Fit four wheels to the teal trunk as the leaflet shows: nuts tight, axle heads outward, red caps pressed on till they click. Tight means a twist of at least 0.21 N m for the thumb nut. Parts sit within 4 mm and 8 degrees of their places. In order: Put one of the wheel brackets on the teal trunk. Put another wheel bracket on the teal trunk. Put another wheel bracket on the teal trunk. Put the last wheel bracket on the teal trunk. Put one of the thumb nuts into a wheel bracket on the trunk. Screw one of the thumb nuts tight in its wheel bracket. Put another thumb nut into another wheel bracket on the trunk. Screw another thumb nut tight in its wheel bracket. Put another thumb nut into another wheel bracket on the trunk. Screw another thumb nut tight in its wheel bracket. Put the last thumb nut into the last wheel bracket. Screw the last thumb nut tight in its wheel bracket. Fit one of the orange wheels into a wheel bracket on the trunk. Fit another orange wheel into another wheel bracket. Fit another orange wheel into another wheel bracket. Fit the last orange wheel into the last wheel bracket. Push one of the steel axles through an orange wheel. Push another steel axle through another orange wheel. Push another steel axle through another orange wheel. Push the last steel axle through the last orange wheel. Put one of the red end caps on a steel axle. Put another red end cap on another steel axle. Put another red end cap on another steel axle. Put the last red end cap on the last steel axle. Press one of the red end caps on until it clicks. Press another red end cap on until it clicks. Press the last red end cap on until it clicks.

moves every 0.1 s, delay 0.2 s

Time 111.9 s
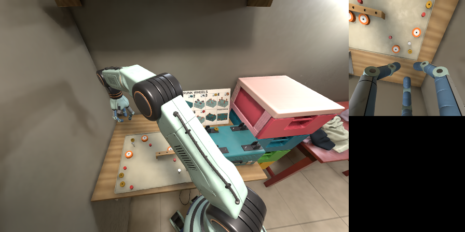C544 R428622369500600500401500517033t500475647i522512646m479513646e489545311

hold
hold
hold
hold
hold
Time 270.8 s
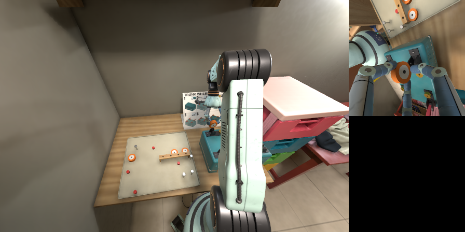C544 R557626366503586449575532558039t500467647i514509642m472518647e543534322

hold
hold
hold
hold
R500501501500501499500
R500501502501503498500
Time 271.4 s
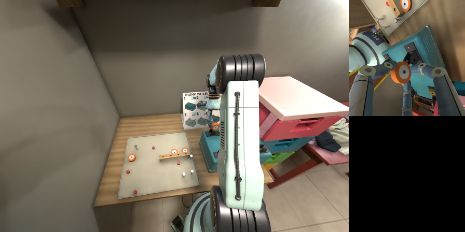C544 R560631366507584446581527553039t500467647i514509642m472518647e543536324

R500502502501504498500
R500504501501502499500
R500506500
R500506499
R500504500
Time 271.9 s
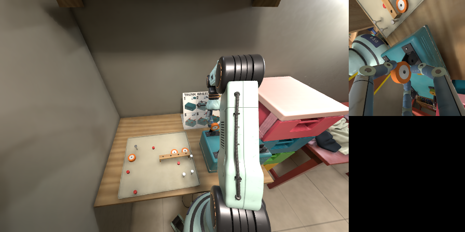C544 R560632367507585447583524550039t500467647i514509642m472518647e543537325

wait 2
R500500500
hold
R500504500
R500510500
R499514499
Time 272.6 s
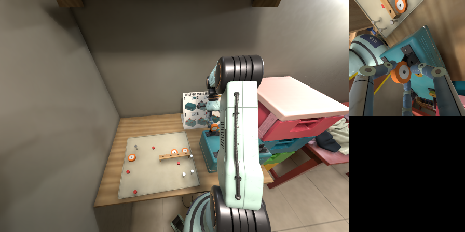C544 R560634367507585447583524550039t500467647i514509642m472518647e543537325

R499514499
R500511500t501513496m508484495
R500509500
R500506500
hold
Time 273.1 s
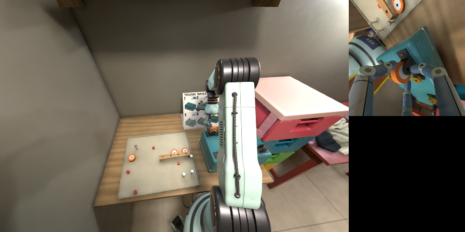C544 R560640366507585447583524550039t500467647i514509642m472518647e543540328

hold
Rt501512496m511486495
hold
Rt500506498m506493498
R500499500t500500501m500499500
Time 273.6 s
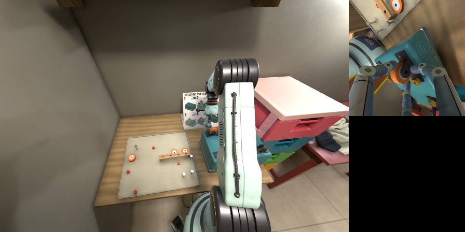C544 R560642366507585447583524550040t500467647i514509642m470517647e543540328

Rt500498500i502501500m498501500
R500498500t500496500i504502501m496501500
R500493500t500490499i516509502m490504499
R500484500t500489499i519511503m490505499
R498477499501499502500t500493500i518510503m495503500
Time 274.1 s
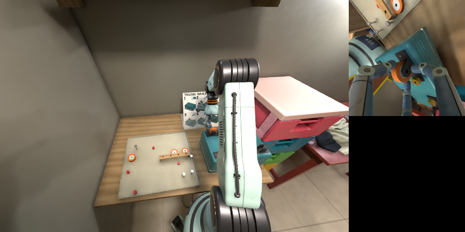C544 R559641366507585447583524550045t500464647i517510642m468519647e543540328

R494474498501496505500t500498500
R483477496503490512500i506503501
R468483492506481521500t500501500
R456489488509475527500i502501501
R451494487511473528500
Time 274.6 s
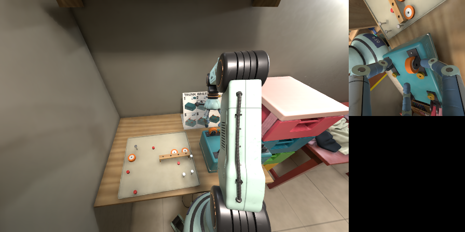C544 R554629365501587451573533560071t500455647i536521646m461522647e542534322

R450499487513474526500
R449502488514474525500
R450504487515475524500
R451506487515477522500
R450507488516479520500
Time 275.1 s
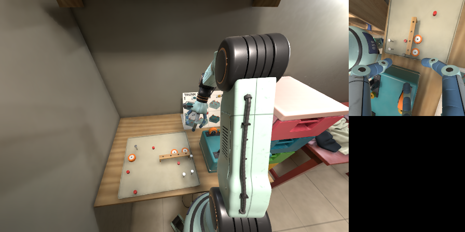C544 R529627359480592465519538590072t500456647i538522647m462522647e536524308

R449509487516481519500
R451511487516483517500
R451513488517485516500
R451514488516488515500
R452516488514492514500
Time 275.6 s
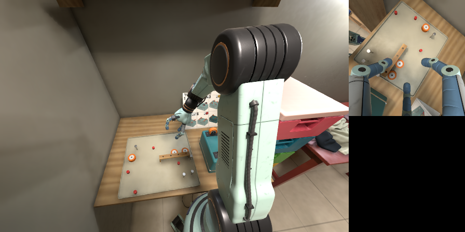C544 R498632352456588482469504595072t500456647i538522647m462522647e531519299

R451518488512495514500
R452519489510499512500
R453521489507503512500
R454523489504507511500
R455526490502509511500
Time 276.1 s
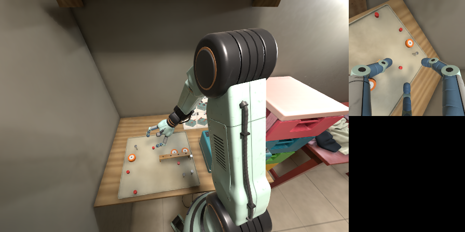C544 R473640346439579494461476589072t500456647i538522647m462522647e525521300

R457529490500509511500
R459532491501508511500
R461535492503507511500
R465537493504505509500
R470538495505502508500
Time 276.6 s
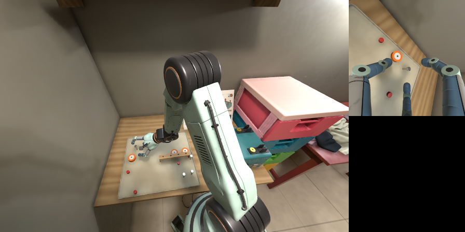C544 R448654341424565506479467592072t500456647i538522647m462522647e510532310

R477534497504501506500
R485527499502501503500
R492517500
R498508499501500501500
hold
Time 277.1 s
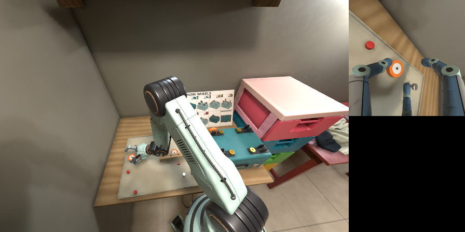C544 R433672338417555513487459590072t500456647i538522647m462522647e493552320

R500500500
hold
hold
hold
R497506501
R494512502500500499500
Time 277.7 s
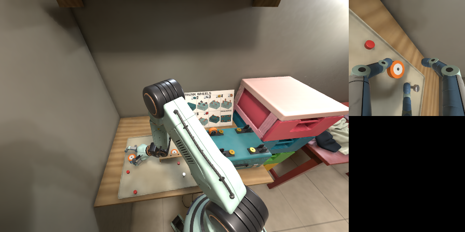C544 R432674338417554514487458590072t500456647i538522647m462522647e492554321

R493514502
R494512501
R496510501
R496509501
hold
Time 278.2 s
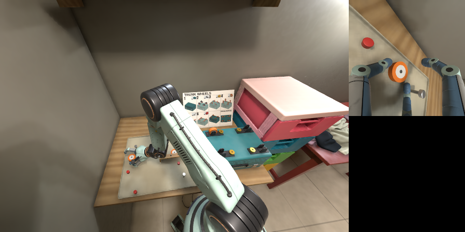C544 R430679339417555513487458590072t500456647i538522647m462522647e489559322

R499502500
hold
hold
Rt500506500i495497500m505497500
Rt500512500i489494500m510494500
Rt500512500m511494500
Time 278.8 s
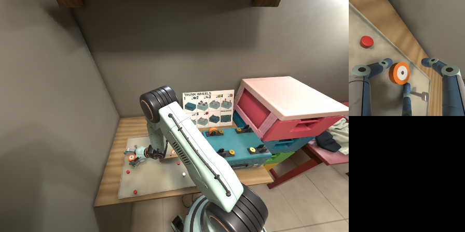C544 R429681339417555513487458590072t500456646i538522647m462522647e488561323

Rt500504500i496498500m504497500
Rt500504499i495497498m506496498
Rt500508497i491495496m511492496
R500498500t500511496i488493495m514491494
R500490500m512491496
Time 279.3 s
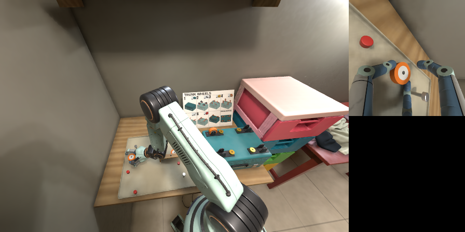C544 R429681339417555514487458590053t500465647i529517647m469519647e488561323

R503480500499500500500t500512497i493496498m512488496
R513473502499500499500m510486496
R525469505499499497500m509485496
R533466506499498496500
R538466507499498496500
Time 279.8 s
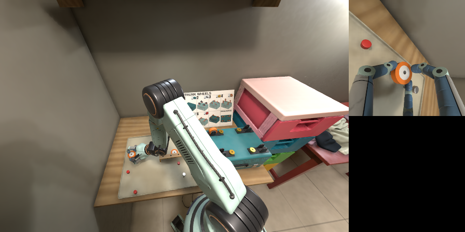C544 R431674340418555513487459590040t500468646i516509642m474520646e492554321

R540466508500497495500
R541468508501495494500
R542469508502493494500m509484495
R543470508503492494500
R544472509503492493500
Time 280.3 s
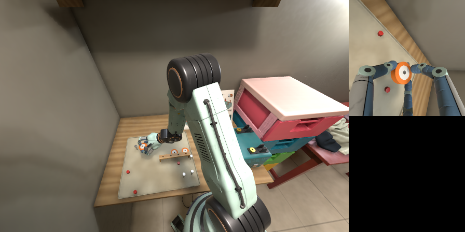C544 R454654344423563508477460589039t500468646i515509642m473520646e511534314

R545474509503492493500
R546476509502492493500
R546477509500493493500
R547478510498495493500
R548479510496497492500
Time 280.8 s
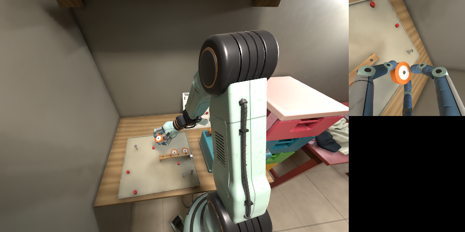C544 R479639348430572501460459582040t500467646i515509642m472519646e527522303

R549481510494499492500
R549482510492501492500m509484495
R548484510491503491500
R550485510489505490500
R550486510488507490500
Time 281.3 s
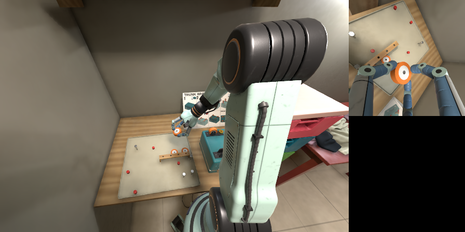C544 R506629353441580493454474584040t500467646i515509642m472518646e535518297

R551487510487509490500
R550489510487510489500
R551490510486511488500
R551491510486513488500
R552493511486514487500
